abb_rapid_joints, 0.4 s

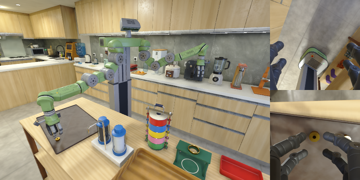R joints 82 45 29 13 146 107 -126, 164 -787 65, 0 1 -100, -99 -16 0, 29, tips 19 -22 147, 18 23 146, -18 22 147, -18 -22 146. L joints 24 52 60 4 113 156 -145, 598 425 335, 0 0 -100, 60 -80 0, 115, tips 19 66 147, 18 -65 147, -18 -65 147, -18 65 147. Torso joints 707. Base. Camera 1003 -897 642, -65 67 -37, 71 70 1
T_ROB_R: MoveAbsJ [82.2,45.4,29.1,13.2,146.4,106.7,-125.5], vmax, fine, tool0;
T_ROB_R: g_MoveTo 29.1;
T_ROB_R: Set_thumb [18.7,-22.4,146.6];
T_ROB_R: Set_index [18.4,22.6,146.5];
T_ROB_R: Set_middle [-18.4,22.4,146.5];
T_ROB_R: Set_ring [-18.4,-22.3,146.3];
T_ROB_L: MoveAbsJ [24.0,51.8,60.5,3.6,113.0,156.2,-144.5], vmax, fine, tool0;
T_ROB_L: g_MoveTo 115.0;
T_ROB_L: Set_thumb [18.7,65.6,146.9];
T_ROB_L: Set_index [18.4,-65.4,147.1];
T_ROB_L: Set_middle [-18.4,-65.5,147.1];
T_ROB_L: Set_ring [-18.4,65.3,146.5];
Set_torso [707.2];
Set_base [0.0,0.0,0.0];

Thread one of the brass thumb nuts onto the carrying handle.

T_ROB_R: MoveAbsJ [82.1,45.5,28.2,13.6,146.8,105.9,-125.0], vmax, fine, tool0;
T_ROB_R: g_MoveTo 28.8;
T_ROB_R: Set_thumb [18.7,-22.9,147.1];
T_ROB_R: Set_index [18.4,22.7,146.4];
T_ROB_R: Set_middle [-18.4,22.1,146.2];
T_ROB_R: Set_ring [-18.4,-21.9,146.3];
T_ROB_L: Set_thumb [18.7,65.6,147.0];
T_ROB_L: Set_index [18.4,-65.2,147.1];
T_ROB_L: Set_middle [-18.4,-65.3,147.1];
T_ROB_L: Set_ring [-18.4,65.4,146.4];
Set_base [-0.2,0.0,0.0];
